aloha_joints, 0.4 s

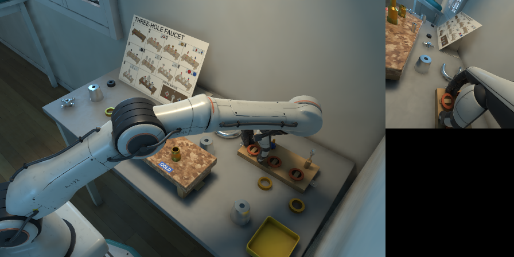R joints 32 54 52 10 94 -130, 713 -252 43, -1 0 -100, 50 87 0, 57, tips 22 27 177, 33 105 178, 9 106 178, -14 57 94, -30 55 85. Torso joints 392. Base. Camera 86 -519 777, 54 47 -70, 66 -76 -1
[0.559, 0.936, 0.915, 0.168, 1.645, -2.261, 0.42, 0.022, 0.027, 0.177, 0.033, 0.105, 0.178, 0.009, 0.106, 0.178, -0.014, 0.057, 0.094, -0.030, 0.055, 0.085, 0.392, 0.000, 0.000, 0.000]

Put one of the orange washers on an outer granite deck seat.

[0.559, 0.936, 0.915, 0.168, 1.645, -2.262, 0.29, 0.022, 0.036, 0.177, 0.033, 0.095, 0.178, 0.009, 0.097, 0.178, -0.014, 0.057, 0.094, -0.030, 0.055, 0.085, 0.392, 0.000, 0.000, 0.000]
